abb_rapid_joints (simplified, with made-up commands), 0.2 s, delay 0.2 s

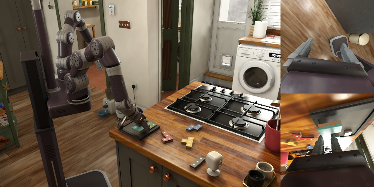R joints 62 31 18 115 -104 -37 24, 337 -432 61, 54 21 -81, -39 92 -2, 26. L joints 46 13 19 113 34 40 82, 347 374 141, 25 -25 -93, -43 -89 12, 94. Torso joints 770. Base. Camera -113 -1447 754, 36 84 -42, 91 -41 -3
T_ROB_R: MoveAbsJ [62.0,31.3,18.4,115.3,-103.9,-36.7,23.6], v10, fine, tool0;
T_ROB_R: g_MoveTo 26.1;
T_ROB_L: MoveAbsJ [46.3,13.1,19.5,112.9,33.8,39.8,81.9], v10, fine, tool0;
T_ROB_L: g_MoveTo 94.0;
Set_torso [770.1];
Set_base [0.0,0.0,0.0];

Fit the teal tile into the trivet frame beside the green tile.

T_ROB_R: MoveAbsJ [62.4,32.7,19.2,114.3,-103.3,-37.4,21.9], v30, fine, tool0;
T_ROB_R: g_MoveTo 0.0;
